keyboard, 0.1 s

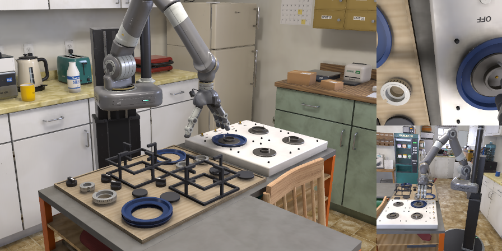R 76 531 1663, 1 100 1, 81 -1 59, 152, tips 0 -96 174, 30 94 176, 0 94 176, -30 94 176. Base. Camera 645, 0 30 96, 100 0 0

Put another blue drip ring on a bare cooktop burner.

> a20 s9 e3
